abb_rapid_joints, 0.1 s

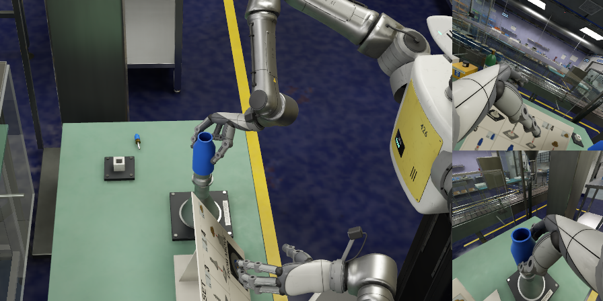R joints 103 53 -107 125 -136 81 -4, 601 -160 264, 53 34 -77, 54 -84 0, 50, tips 13 15 134, 26 81 135, 7 81 135, -11 46 60. L joints 7 47 23 130 -119 63 -108, 536 277 395, 46 -77 -44, -88 -46 -12, 104, tips 9 10 133, 25 -112 135, 6 -113 135, -11 -113 131. Torso joints 788. Base. Camera 818 1113 1595, -15 -68 -72, -99 14 7
T_ROB_R: MoveAbsJ [103.0,53.4,-107.0,124.8,-136.1,81.0,-3.8], vmax, fine, tool0;
T_ROB_R: g_MoveTo 50.4;
T_ROB_R: Set_thumb [12.7,14.7,134.1];
T_ROB_R: Set_index [26.2,81.3,135.3];
T_ROB_R: Set_middle [7.1,81.4,135.4];
T_ROB_R: Set_ring [-10.7,46.3,60.0];
T_ROB_L: MoveAbsJ [6.7,47.3,22.6,130.4,-118.6,63.1,-107.8], vmax, fine, tool0;
T_ROB_L: g_MoveTo 103.7;
T_ROB_L: Set_thumb [8.8,9.9,133.1];
T_ROB_L: Set_index [24.9,-112.5,134.8];
T_ROB_L: Set_middle [6.5,-112.5,135.3];
T_ROB_L: Set_ring [-11.4,-113.2,131.3];
Set_torso [788.2];
Set_base [0.0,0.0,0.0];

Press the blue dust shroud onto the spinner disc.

T_ROB_R: MoveAbsJ [100.9,52.1,-107.5,124.3,-138.3,81.6,-2.5], vmax, fine, tool0;
T_ROB_R: g_MoveTo 35.9;
T_ROB_R: Set_thumb [15.7,57.8,122.1];
T_ROB_R: Set_index [23.9,59.1,130.2];
T_ROB_R: Set_middle [6.3,60.6,128.9];
T_ROB_R: Set_ring [-10.6,46.0,60.1];
